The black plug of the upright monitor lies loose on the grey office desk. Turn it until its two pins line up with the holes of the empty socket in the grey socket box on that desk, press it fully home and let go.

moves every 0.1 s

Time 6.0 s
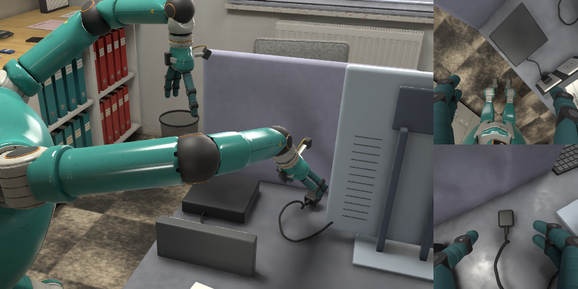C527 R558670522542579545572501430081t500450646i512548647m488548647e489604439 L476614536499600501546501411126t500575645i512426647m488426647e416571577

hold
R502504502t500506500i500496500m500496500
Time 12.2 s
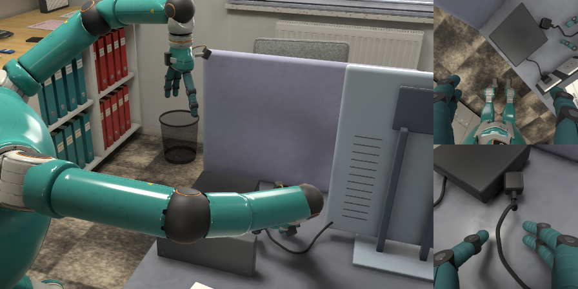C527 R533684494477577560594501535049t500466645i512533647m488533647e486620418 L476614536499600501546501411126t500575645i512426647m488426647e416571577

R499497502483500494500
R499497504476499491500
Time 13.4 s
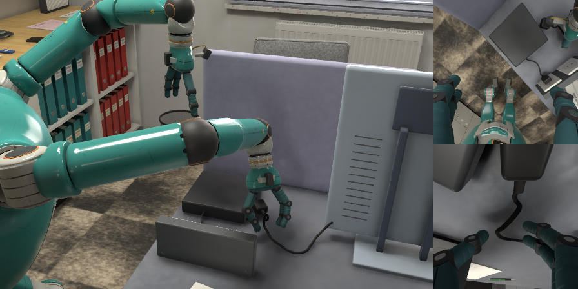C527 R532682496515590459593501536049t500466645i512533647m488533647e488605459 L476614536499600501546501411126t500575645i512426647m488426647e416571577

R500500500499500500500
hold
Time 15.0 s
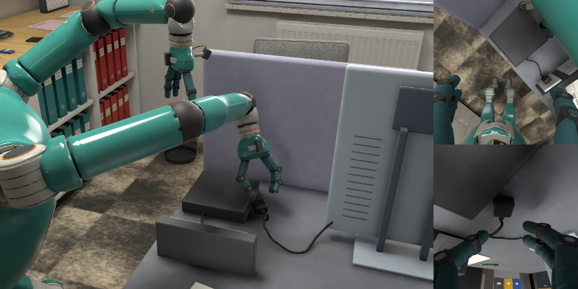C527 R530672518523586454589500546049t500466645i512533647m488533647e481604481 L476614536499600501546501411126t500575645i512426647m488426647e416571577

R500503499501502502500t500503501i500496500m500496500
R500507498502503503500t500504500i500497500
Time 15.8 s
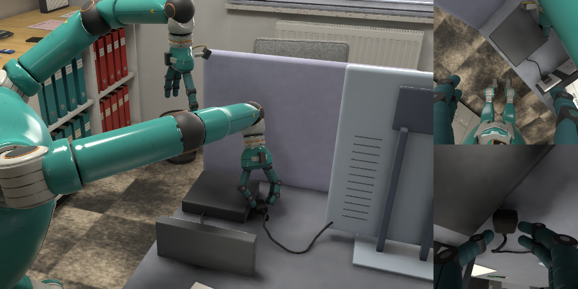C527 R529680518513589456592505539034t500474645i512525646m488526646e481611483 L476614536499600501546501411126t500575645i512426647m488426647e416571577

R500507501i500504501
R500505501i500502500
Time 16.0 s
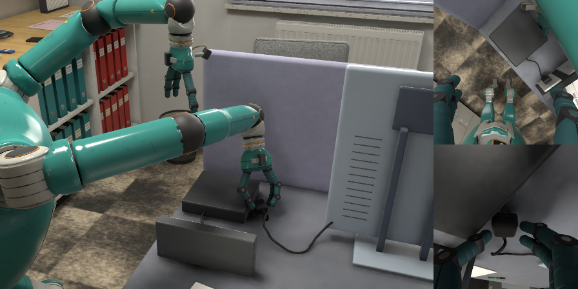C527 R529682518513589456592505539040t500471646i512529647m488528647e481613483 L476614536499600501546501411126t500575645i512426647m488426647e416571577

hold
hold
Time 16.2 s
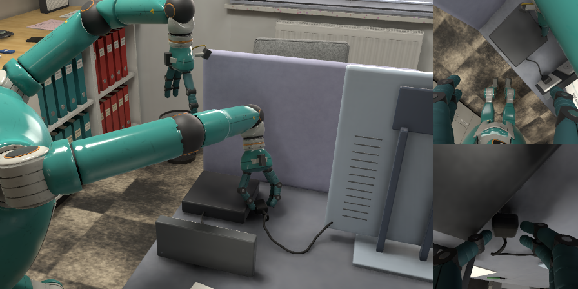C527 R529682518513589456592505539040t500471645i512529646m488528647e481613483 L476614536499600501546501411126t500575645i512426647m488426647e416571577

hold
R499502501504501500500t500501500i500499500m500498500
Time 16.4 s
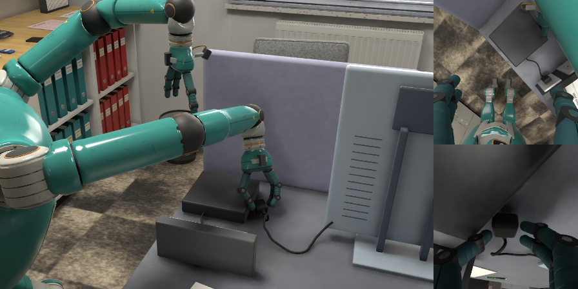C527 R529682518513589457592505539040t500472645i512529646m488528647e481613483 L476614536499600501546501411126t500575645i512426647m488426647e416571577

R499503502506502500500t500505500i500495500m500495500
R498502502m500495500
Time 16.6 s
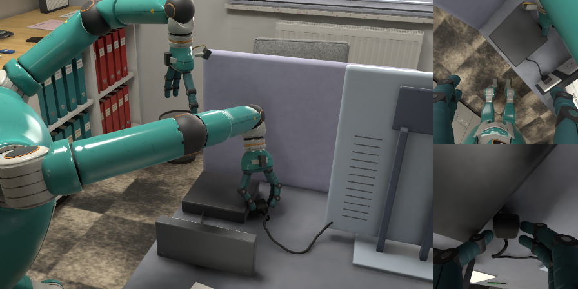C527 R529682518512591461592504538035t500475645i512527646m488526647e482612481 L476614535499600501546501411126t500575645i512426647m488426647e416571577

R498501502502501500500t500504500i500495500m500495500
Rt500504499i500496499m500496499
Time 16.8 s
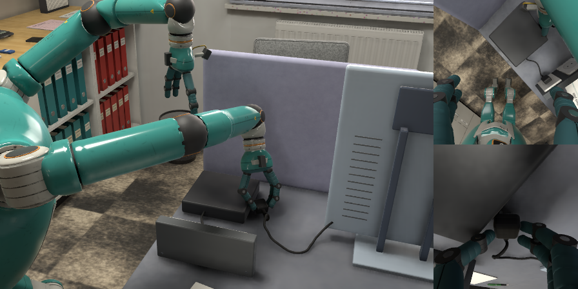C527 R529682519512591461593503537033t500476645i512527647m488525647e482612480 L476614536499600501546501411126t500575645i512426647m488426647e416571577

R499501501t500517494i500486496m500486496
Rt500529487i500477492m500477491
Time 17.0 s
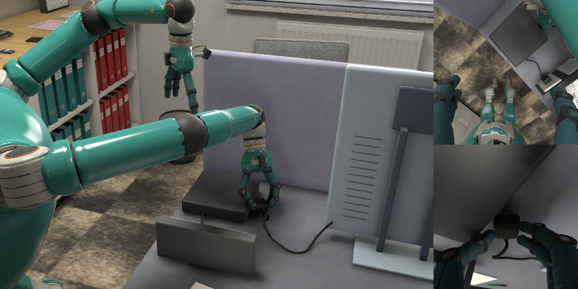C527 R529682519512591461593503537031t500477645i512526646m488524647e482612480 L476614536499600501546501411126t500575645i512426647m488426647e416571577

Rt500532484i500474490m500474490
Rt500532484i500473490m500473489
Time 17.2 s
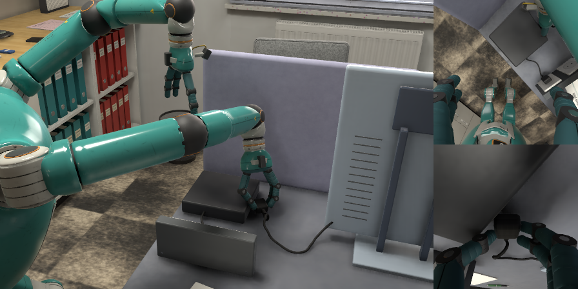C527 R529682519512591461593503537029t500478644i512526646m488524646e482612480 L476614536499600501546501411126t500575645i512426647m488426647e416571577

hold
R501499500t500530485
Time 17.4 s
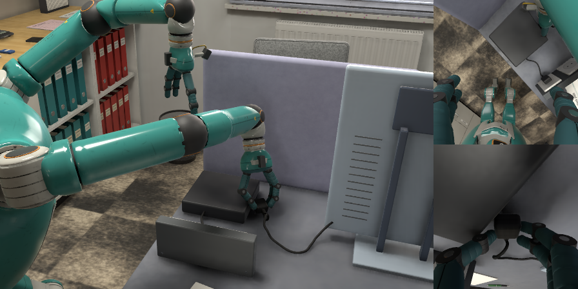C527 R529682519512591462593503537029t500478644i512526646m488524646e482612480 L476614536499600501546501411126t500575645i512426647m488426647e416571577

R504492498
R507484495501498500500t500528487i500474491m500475491
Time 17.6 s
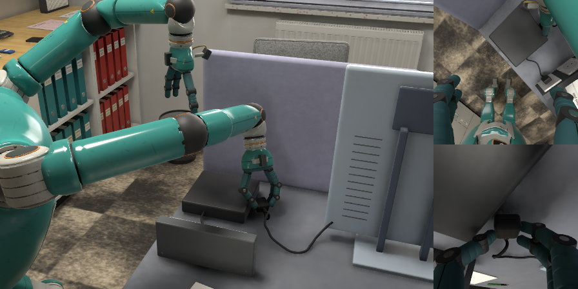C527 R529681519512591461593503537029t500478644i512526646m488524646e482611480 L476614536499600500546501411126t500575645i512426647m488426647e416571577

R508478492505488502500t500523490i500479493m500480493
R505477489510477505500e512472458 Le500500500
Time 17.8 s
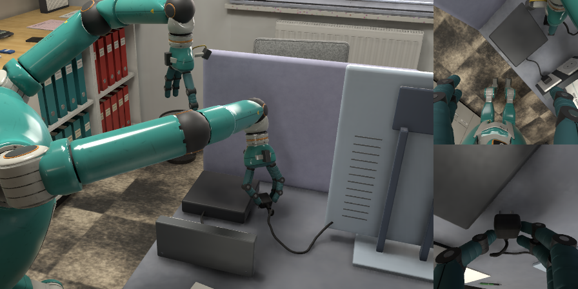C527 R531676517515594468587503548029t500478644i512526646m488524646e484608475 L476614536499600500546501411126t500575645i512426647m488426647e416571577

R502479488512472507500t500526488i500476492m500477492
R499485488511472508500t500529486i500474490m500474490
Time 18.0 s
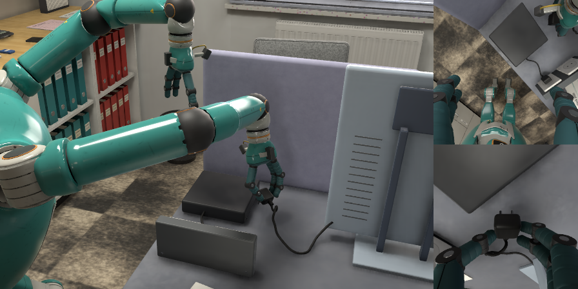C527 R532672514515597480575502566029t500478644i512526646m488524646e486602464 L476614536499600500546501411126t500575645i512426647m488426647e416571577

R498490489510472510500t500531485i500473490
R498492489510471511500
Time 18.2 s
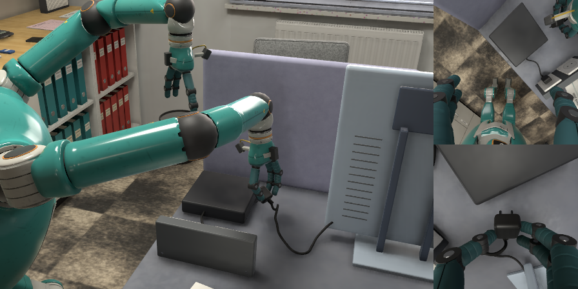C527 R531670513512598487564502577029t500478644i512526646m488523646e488601456 L476614536499600500546501411126t500575645i512426647m488426647e416571577

R497494489509471512500m500473490
R496495489507471513500
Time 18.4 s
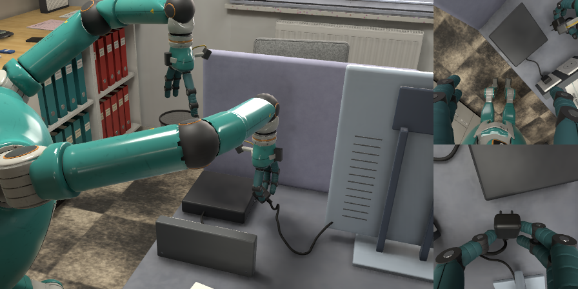C527 R530668510503600498541501591029t500478644i512526646m488523646e489601449 L476614536499600500546501411126t500575645i512426647m488426647e416571577

R496497489505472513500e501505490
R496497490504472514500e501506499
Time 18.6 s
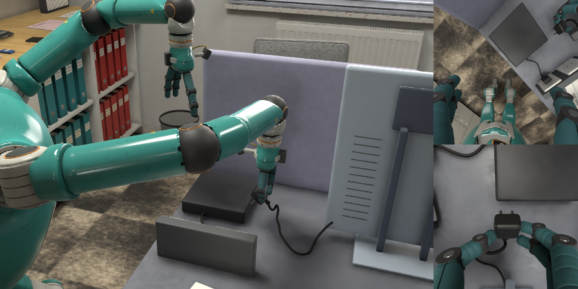C527 R529668508494600501521500598029t500478644i512526646m488523647e489603447 L476614536499600500546501411126t500575645i512426647m488426647e416571577

R496498490503471514500e502508507
R495500491501471514500
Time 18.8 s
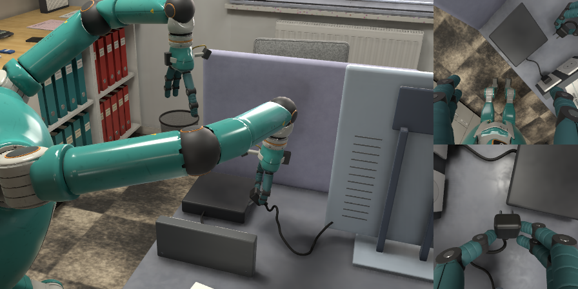C527 R528667506483599501499499600029t500478644i512526646m488523647e489604448 L476614536499600501546501411126t500575645i512426647m488426647e416571577

R495501491500471514500t500528487i500474491m500475491
R494502491498471515500t500523491i500479493m500480493
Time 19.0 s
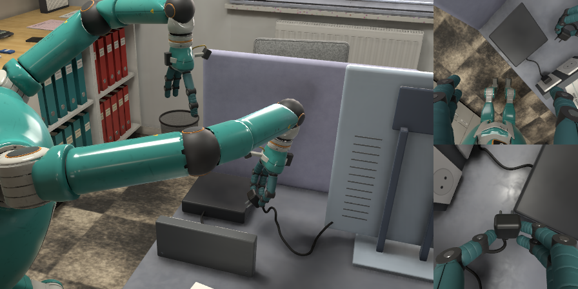C527 R526667504473596496478498598029t500478644i512526646m488523647e489607452 L476614536499600501546501411126t500575645i512426647m488426647e416571577

R494502491496471515500
R494503492495472514500
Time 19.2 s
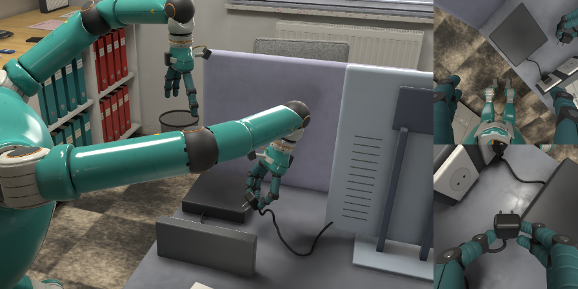C527 R525668501464592486459498591030t500478645i512526646m488523647e489610459 L476614536499600501546501411126t500575645i512426647m488426647e416571577

R494503493495477511500t500527488i500476492m500477491
R495502495495482508500t500530486i500474490m500475490
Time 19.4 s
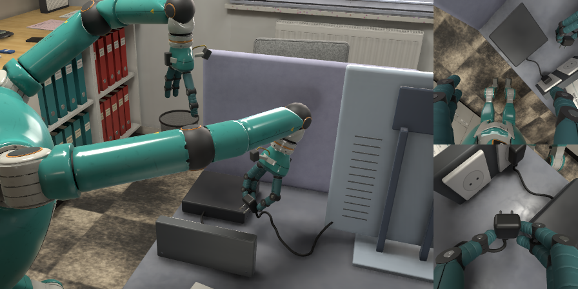C527 R524668500460589477445497583029t500478645i512526646m488523647e487613467 L476614536499600501546501411126t500575645i512426647m488426647e416571577

R496503495495484506500t500524489i500478492m500479492e492505526
R495503495496485506500t500522491i500480493m500481493e492500524
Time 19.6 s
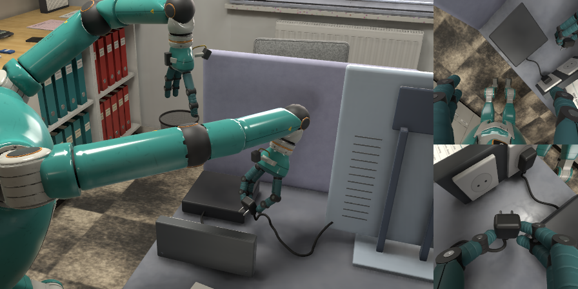C527 R523669498459586469436497577029t500478645i512526646m488523647e486614473 L476614536499600501546501411126t500575645i512426647m488426647e416571577

R496502496495486506500e491500523
R496502496495487505500e490503523 Le500501500
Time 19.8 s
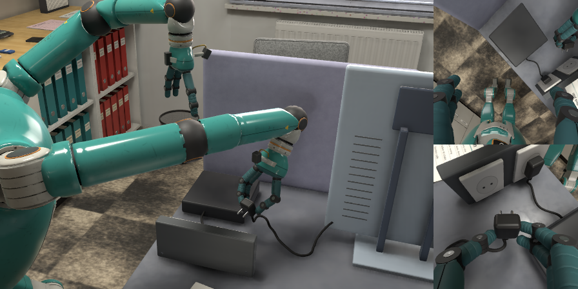C527 R521671497458583463429496570030t500478645i512526646m488523647e484614478 L476615536499600500546501411126t500575645i512426647m488426647e416571577

R496502496495487505500e490505520
R497497496495487504500t500525489i500478492m500478492e491500515
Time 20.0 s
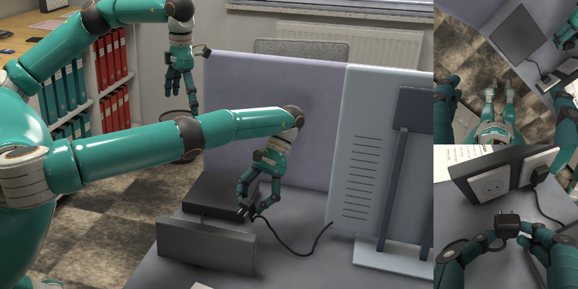C527 R521670497460580456423496563030t500478645i512526646m488523647e482614482 L476614536499600500546501411126t500575645i512426647m488426647e416571577

R493509492491482506500t500522491i500480493m500481493
R492508490488477508500
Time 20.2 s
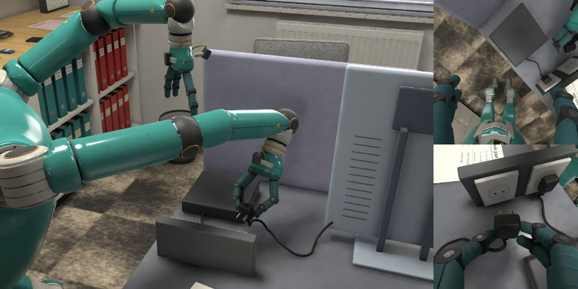C527 R519671494463575445414496551030t500478645i512526646m488523647e480615484 L476614536499600501546501411126t500575645i512426647m488426647e416571577

R487514487485476509500e499495503
R485517486483479509500e500501499
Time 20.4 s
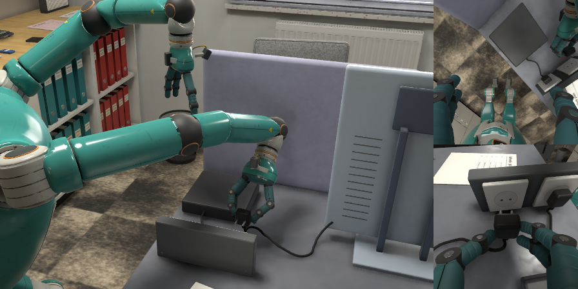C527 R516674491469565431407495536030t500478645i512526646m488523647e480614485 L476614536499600500546501411126t500575645i512426647m488426647e416571577

R486518487487486506500e501503496
R488518489493495503500
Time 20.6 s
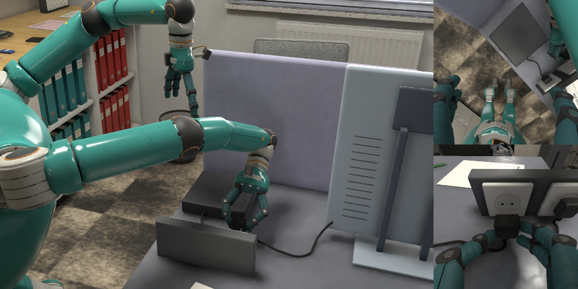C527 R514678488473558423404494529030t500478645i512526646m488523647e480615485 L476614536499600501546501411126t500575645i512426647m488426647e417572577

R493510493t500524490i500479493m500480493
R496507496
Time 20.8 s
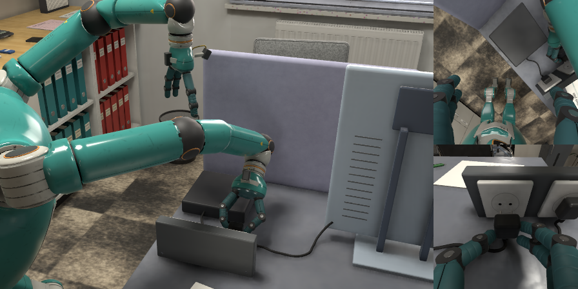C527 R512680487473557423404494529030t500478645i512526646m488523647e481615484 L476614536499600501546501411126t500575645i512426647m488426647e416571577

Rm500479493
Rt500522491i500480493m500481493
hold
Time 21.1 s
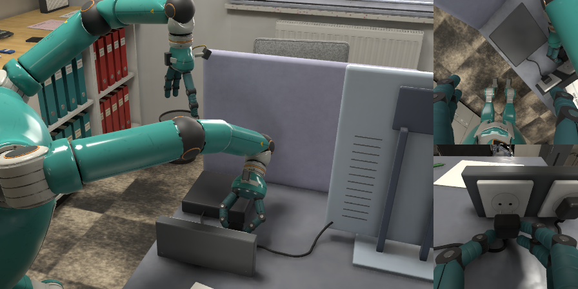C527 R512680487473557423405494529030t500478645i512526646m488523647e481615483 L476614536499600501546501411126t500575645i512426647m488426647e416571577

R500500497
R500499493501501501500
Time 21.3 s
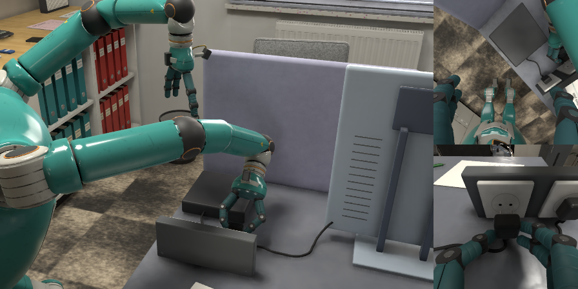C527 R512680486473557423405494529030t500478645i512526646m488523647e481615483 L476614536499600500546501411126t500575645i512426647m488426647e416571577

R499499491501501502500
R498500493
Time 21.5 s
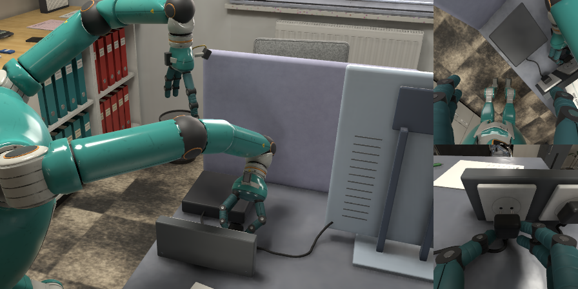C527 R512680484471558424405492530030t500478645i512526646m488523647e482613481 L476614536499600501546501411126t500575645i512426647m488426647e416571577

R498500495
R499499496
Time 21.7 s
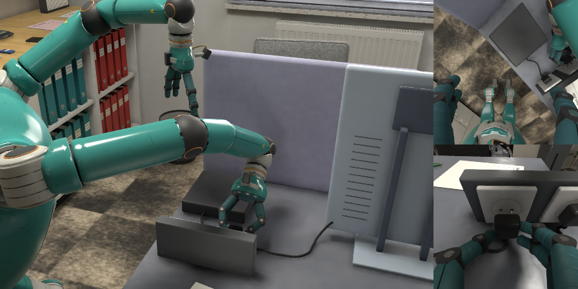C527 R512680483471558424405492530030t500478645i512526646m488523647e483612479 L476614536499600500546501411126t500575645i512426647m488426647e416571577

R499500496
R499500496
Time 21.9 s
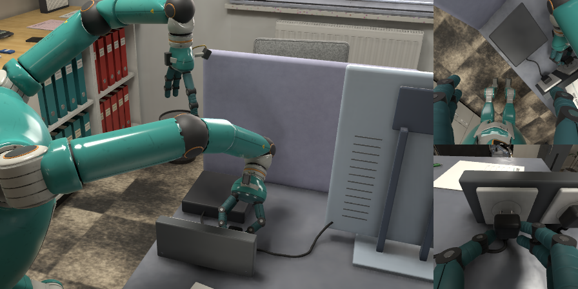C527 R511680483471558424405492530030t500478645i512526646m488523647e483611479 L476614536499600500546501411126t500575645i512426647m488426647e416571577

R499500496
R499499496t500523490i500479493m500479493
